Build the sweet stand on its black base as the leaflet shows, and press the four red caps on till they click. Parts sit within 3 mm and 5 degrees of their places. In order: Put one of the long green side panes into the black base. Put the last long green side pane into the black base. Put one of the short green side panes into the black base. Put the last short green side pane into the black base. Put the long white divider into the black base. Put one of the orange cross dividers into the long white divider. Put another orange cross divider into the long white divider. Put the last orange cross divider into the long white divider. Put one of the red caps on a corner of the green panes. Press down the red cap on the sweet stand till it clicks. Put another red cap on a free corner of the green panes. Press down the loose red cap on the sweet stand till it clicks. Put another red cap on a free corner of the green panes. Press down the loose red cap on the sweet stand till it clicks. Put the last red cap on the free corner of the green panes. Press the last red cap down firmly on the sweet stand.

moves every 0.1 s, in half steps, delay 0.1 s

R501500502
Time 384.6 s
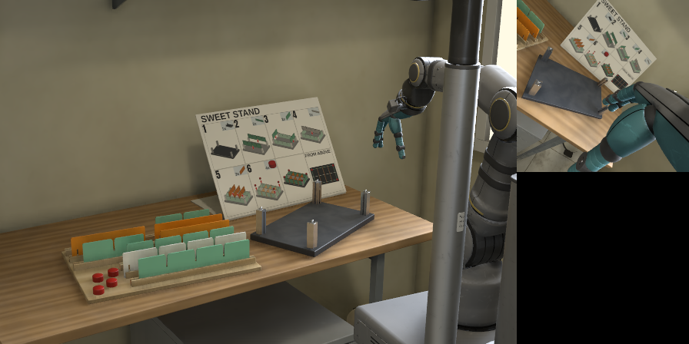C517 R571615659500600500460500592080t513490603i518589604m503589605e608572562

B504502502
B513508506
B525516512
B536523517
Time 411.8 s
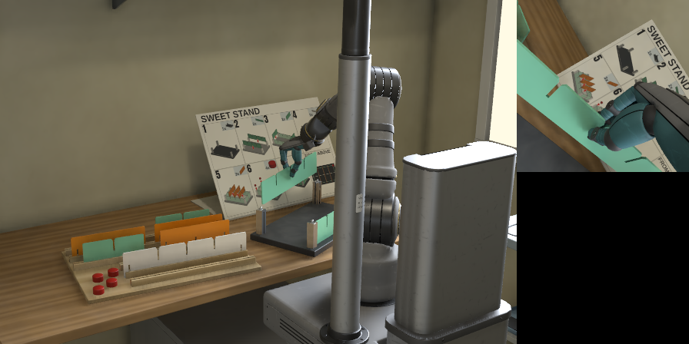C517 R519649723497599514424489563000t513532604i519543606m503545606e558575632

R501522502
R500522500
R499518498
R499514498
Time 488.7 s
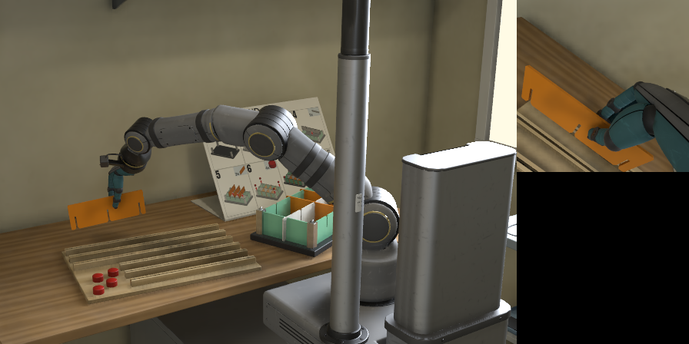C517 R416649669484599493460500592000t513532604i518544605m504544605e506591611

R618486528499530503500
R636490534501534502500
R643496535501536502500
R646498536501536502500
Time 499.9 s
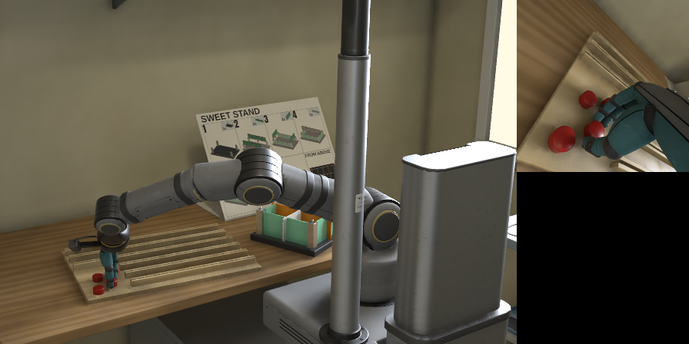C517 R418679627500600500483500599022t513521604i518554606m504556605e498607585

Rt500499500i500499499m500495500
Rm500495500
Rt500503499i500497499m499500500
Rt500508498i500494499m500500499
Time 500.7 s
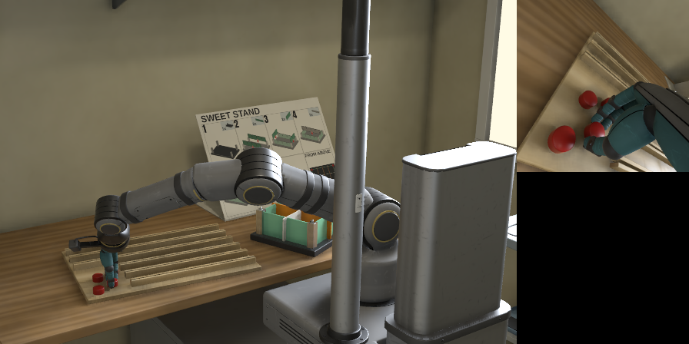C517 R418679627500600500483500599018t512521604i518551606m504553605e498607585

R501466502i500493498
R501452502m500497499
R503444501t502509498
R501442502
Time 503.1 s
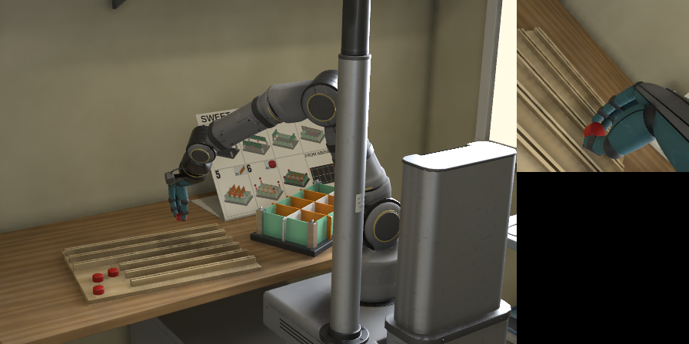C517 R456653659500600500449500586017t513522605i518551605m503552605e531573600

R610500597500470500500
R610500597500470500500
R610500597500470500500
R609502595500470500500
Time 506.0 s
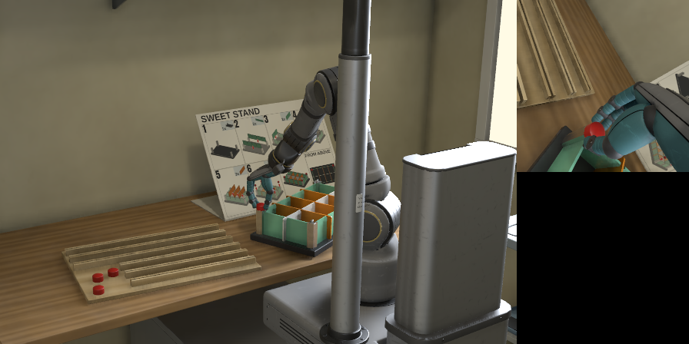C517 R499661695500600500419500558018t512521605i518552606m503552605e538573618

Rt500498500i500502500m500502500
R500498500t500498500i500502500m500503500
R500494500t500495500i500507500m500507500
R502488499t500497500i500507500m500506500
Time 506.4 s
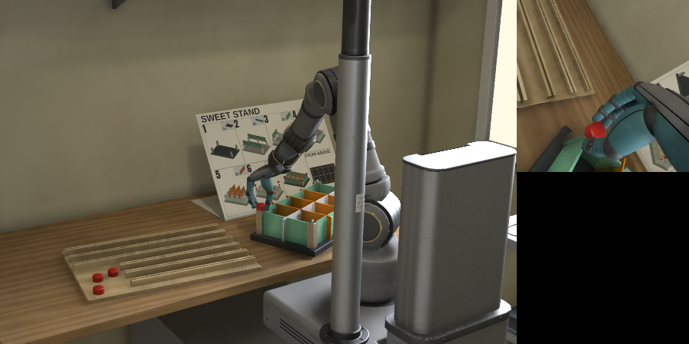C517 R499661695500600500419500558023t512519605i518554606m503555605e537573618

R502478499t501500500
R504472498t500501500
R517476489
R533488480t500501500
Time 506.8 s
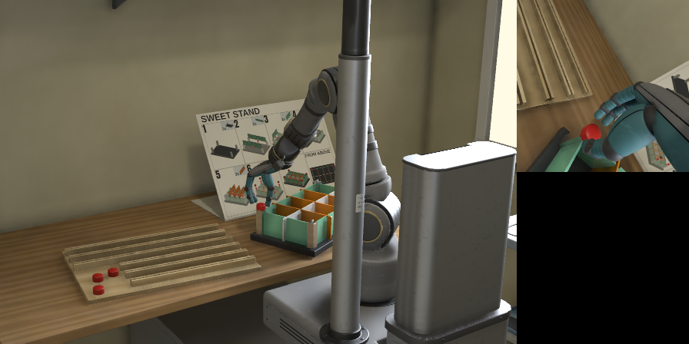C517 R500657694500600500419500558030t513517605i518560606m503561605e541571616

R532502482498500501500
R519510490
R507518497
R502520499
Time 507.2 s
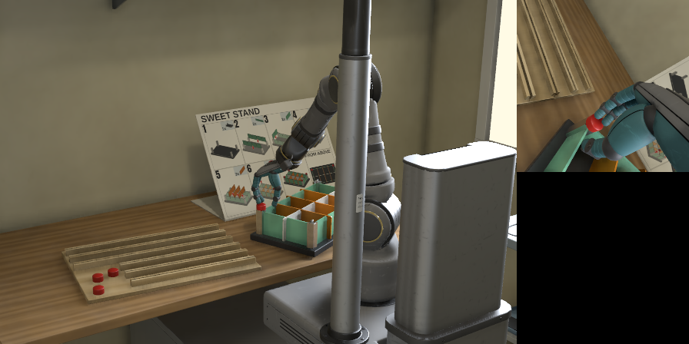C517 R503657692500600500419500558030t513518605i518560606m503561605e544570615

R502520499
R502518499
R502506499
R499494503
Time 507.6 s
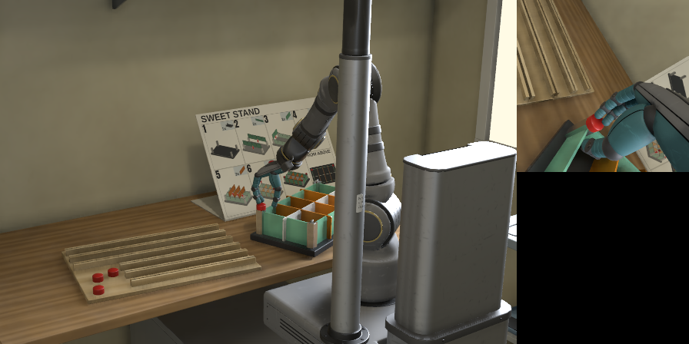C517 R503657692498600501419498558030t513518605i518560605m503561605e544570615

R483492511
R468494522i500500499
R469504520
R481516512
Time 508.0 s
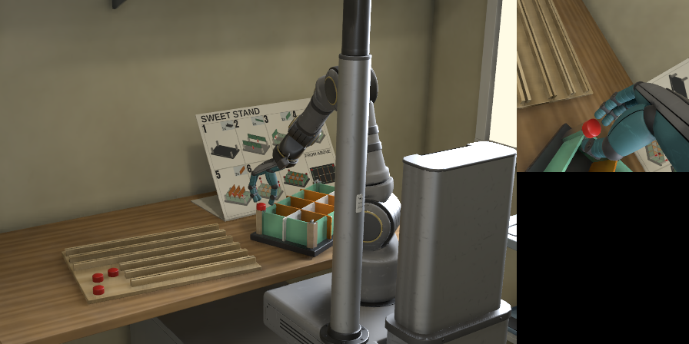C517 R501657694500600499419500558030t513518605i518560605m503561605e543571615

R493524505
R499526503i500500501
R501520502
R501512502
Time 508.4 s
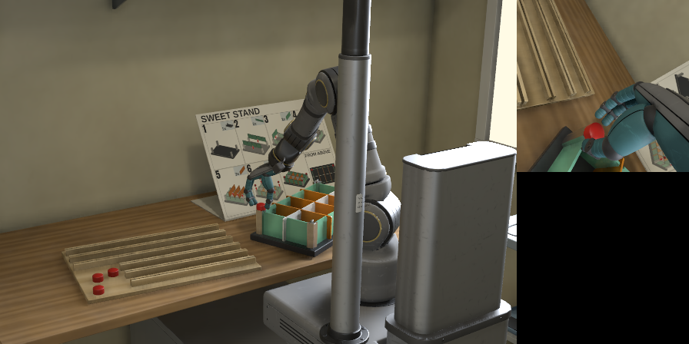C517 R499660695500600499419500558030t513518605i518561605m503561605e538572618

hold
hold
hold
Rt500504500i500496500m500497500
R499500503502500499500t500506500i500493500m500495500
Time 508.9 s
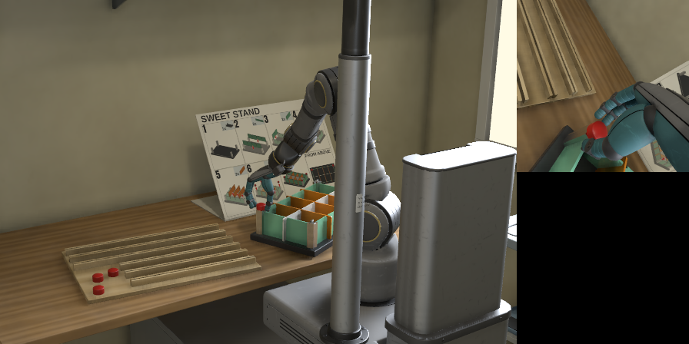C517 R499661695500600499419500558030t513518605i518561606m503561605e538573618

Rt500506500m500495500
Rt500505500i500493500m500495500
Rt500500499i500493500m500495500
Ri500493500m500495500
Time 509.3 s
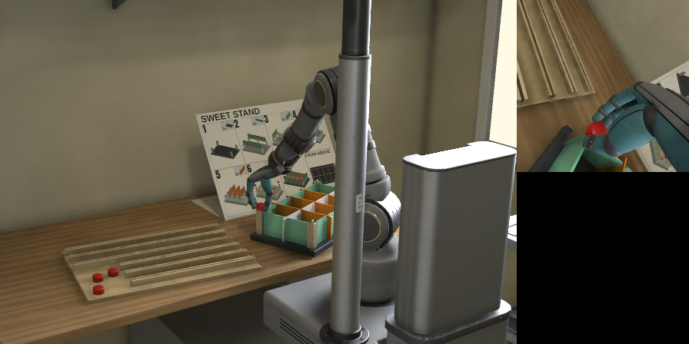C517 R499661695500600500419500558019t513522605i518553606m503555605e538573618

Rt500503499i500497499m500499500
R500498500t500508499i499496498
Rt501513498i499495498m500499499
R500494500t501515496i499493497m500497498
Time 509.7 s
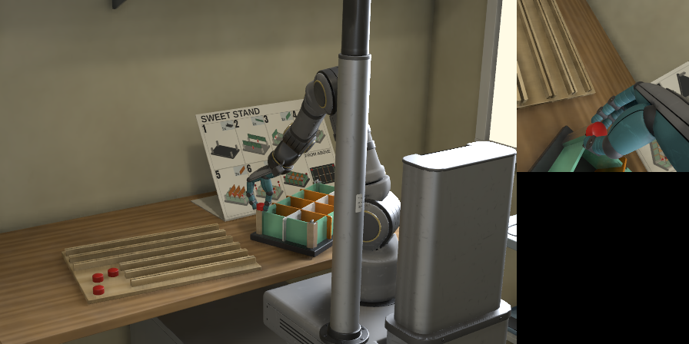C517 R499661695500600500419500558017t513522605i518550606m503553606e538573618

R501494502i500492497
hold
Rt501512497
Rm501496499
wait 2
R500498500t500506499i499496499m500498499
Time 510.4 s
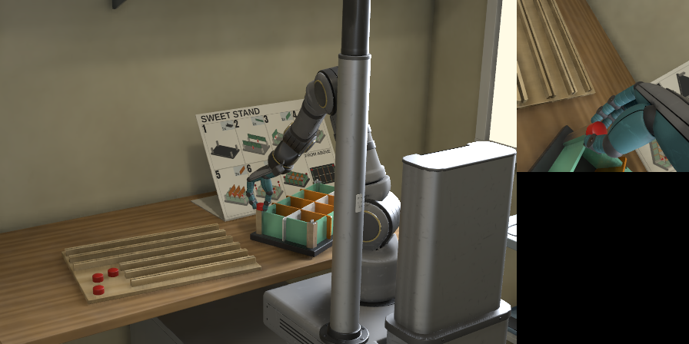C517 R499661695500600500419500558017t513523605i518550606m504554606e538572618

R500500500t500501500i499500500m499500500
Rt500499500i500501500m499501500
R501498502t500499500i500502500m500502500
R501496502t500498500i501502500m500503500
R501490502t500498500i500503500m500503500
R499476498t500492499i500511499m500508499
R492460492t500491499i500512499m500509499
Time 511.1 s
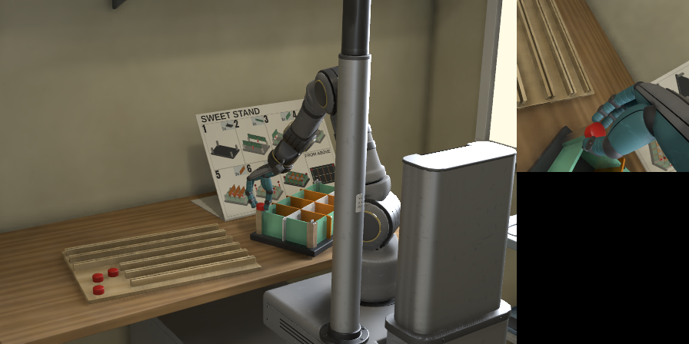C517 R499660695500600500419500558023t512520605i518554606m503557606e538572618

R467458468t500494500i500510500m500507500
R438464441t500498500
R412478420
R401486409i499500500
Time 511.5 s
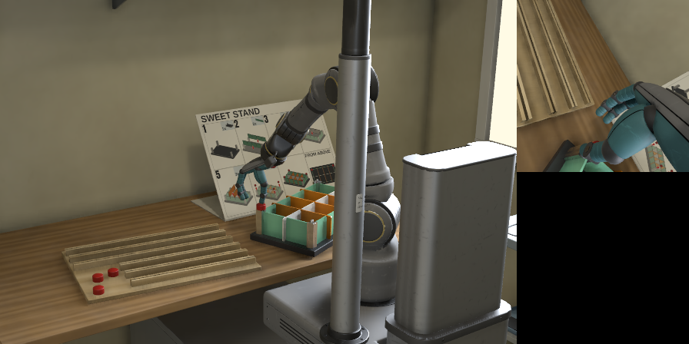C517 R493654689500600500419500558040t512513605i518565605m503565605e543571614

R397492405
R396496403
R394496404
R394498404
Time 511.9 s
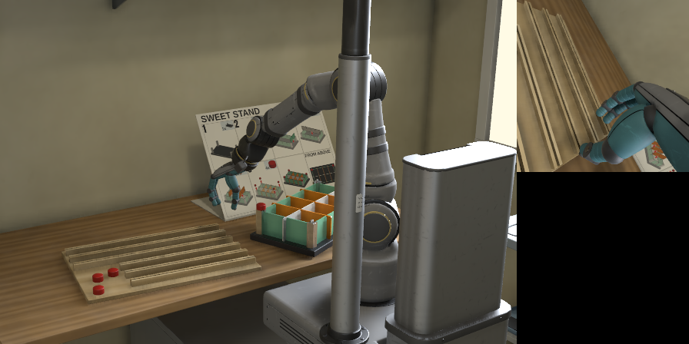C517 R476653674501600500419500558040t512513604i517565605m503565605e545570610

R396498403
R396498403499500503500e454508469
R396498403
R396498403
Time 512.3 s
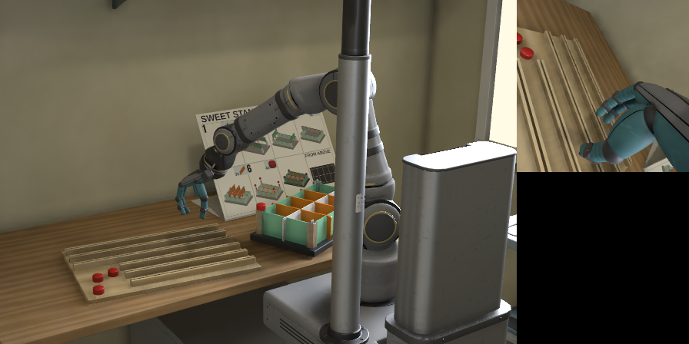C517 R458653659501600500419500558040t512513604i517565605m503565605e540570607

R397500405
R399500404
R399502404
R399504404
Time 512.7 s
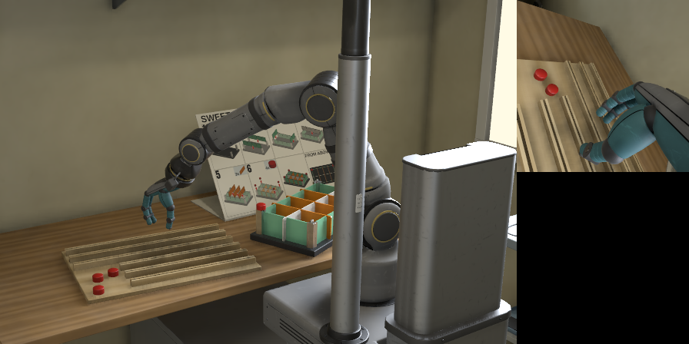C517 R441653643500600500419500558040t512513604i517565605m503565605e530574600

R399512404
R400522407
R407538413
R417554422e434566456
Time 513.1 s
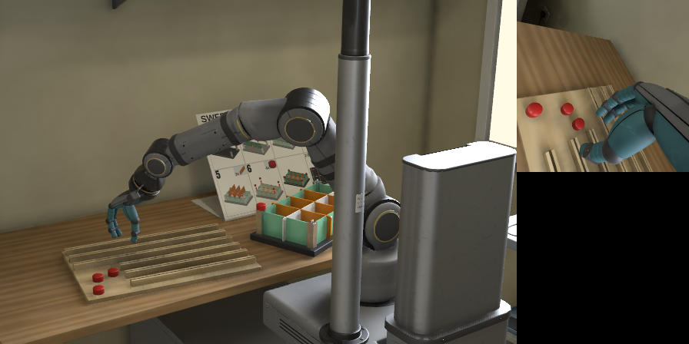C517 R424655628500600500419500558040t512513604i517565605m503565605e519580593

R435572438e441566462
R453584455501498502500
R472578475
R487566490
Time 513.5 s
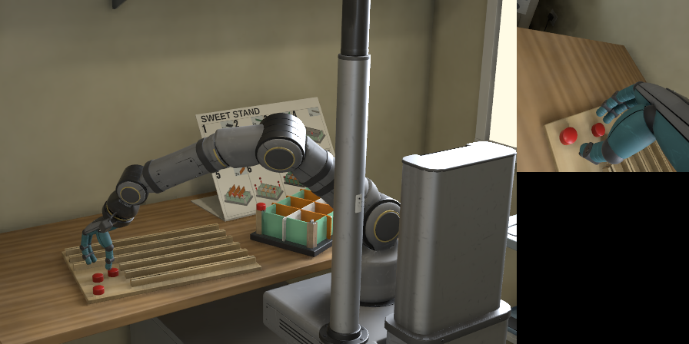C517 R413667618500600500418500558040t512513604i517565605m503565605e508591587

R497540497
R500520500
hold
hold
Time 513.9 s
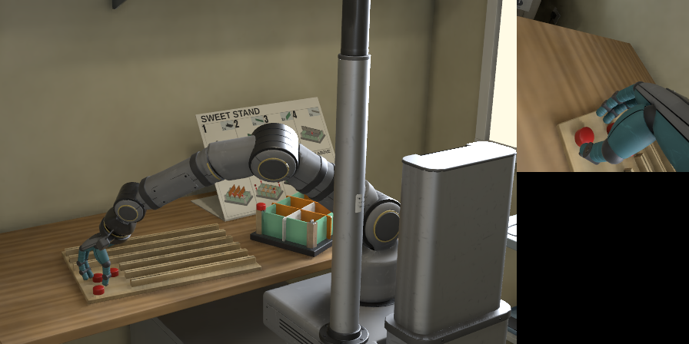C517 R412673617500600501418499558040t512513604i517565605m503565605e505595585

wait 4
R503498503
hold
hold
hold
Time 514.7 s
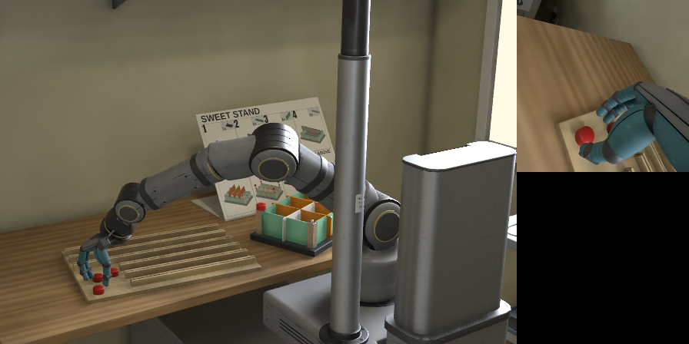C517 R412673617500600501418499558040t512513604i517565605m503565605e505595585

hold
R501512502t500505500i500495500m500495500
R502526504497500499500
R502532504t500505500i500495500m500495500
R502528504t500505500i500494500m500495500
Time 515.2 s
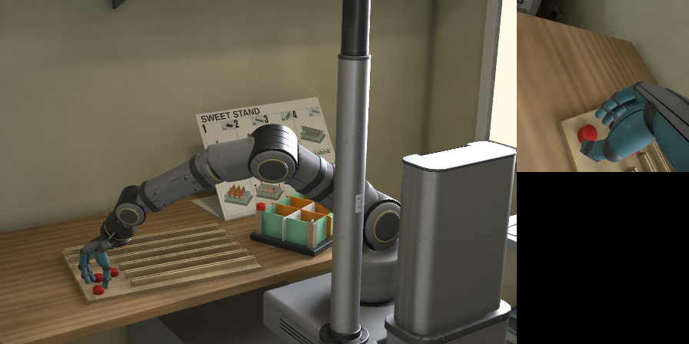C517 R412677617500600500418500558031t512517605i517561605m503561605e504596586

R501518502t500504500i500495500m500495500
Rt500504500i500494500m500495500
Rt500505500i500494500m500495500
Rt500505500i500494500m500495500
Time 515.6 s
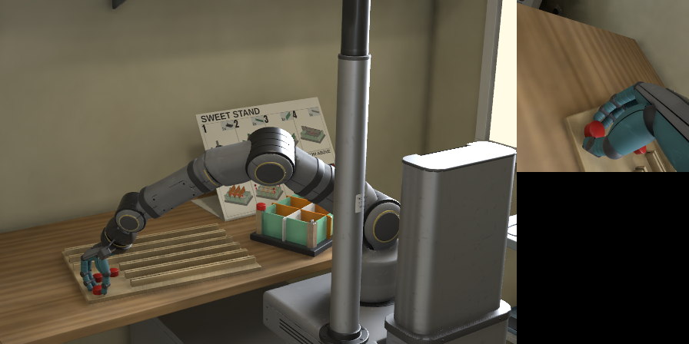C517 R412679617500600500418500558021t513521605i517555606m503555605e503597586

Rt501500500i500499500m500494500
Rt500503499i500497499m500499499
Rt501508498i500495498m501499499
Rt501512497i500493498m501499499
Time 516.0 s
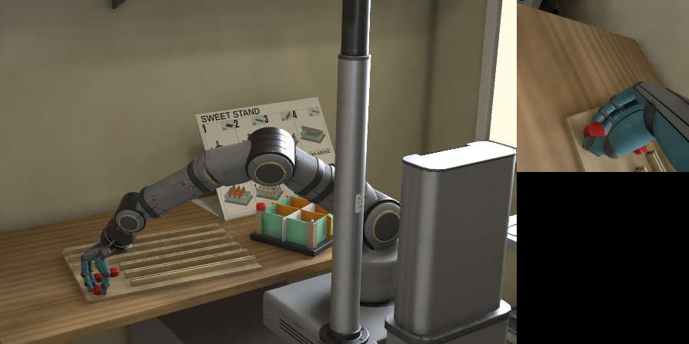C517 R412679617500600499418500558019t513521605i518553606m503553606e503597586

Rt500510498i500495499
Ri500494499m500497499
R501490502i499494498
R501482502t501509498i499493498
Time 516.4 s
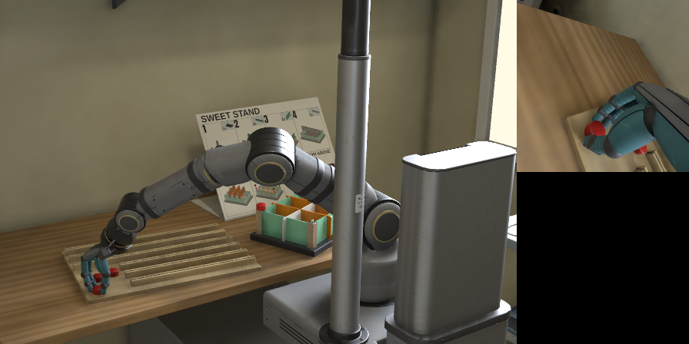C517 R412679617500600499418500558017t512523605i518552606m504553606e503597586

R501466502
R503452501
R503442503t501510498
R502442504
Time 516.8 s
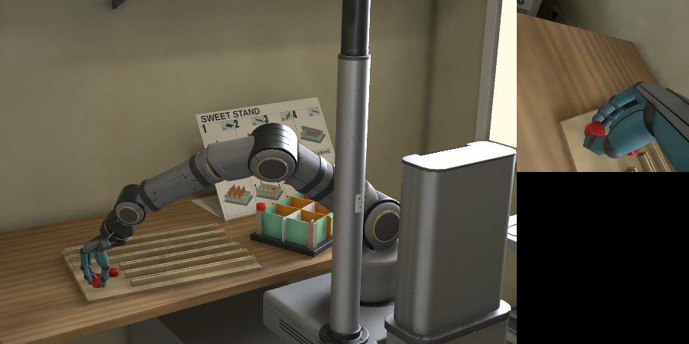C517 R412674617500600499418500558017t512522605i518552606m503553606e504595586

R501456502
Rt502511497m500496498
hold
R501496502
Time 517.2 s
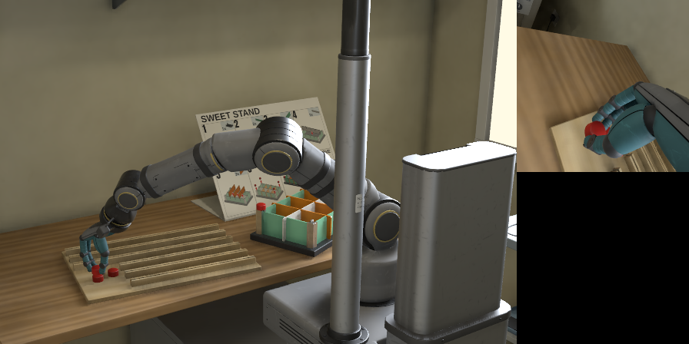C517 R412667617500600500418500558017t513523605i518552606m503553605e507593587

Rt501511497i500492497
hold
R503488503
R508468508t500512497
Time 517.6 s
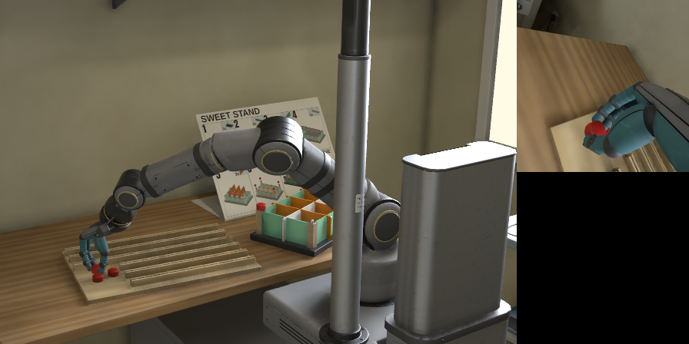C517 R412667617500600499418500558017t513523605i518552605m503553605e507592587

R521448519500498500500
R542434539500494500500
R567434561500490500500
R587444578500488500500
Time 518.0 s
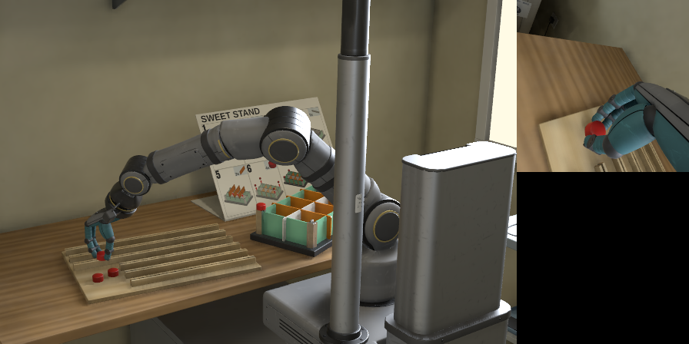C517 R416659621500600500417500556017t513523604i518552605m503553605e510588588

R604462587500486500500
R612476590500484500500
R617488587500484500500
R621494586499484498500
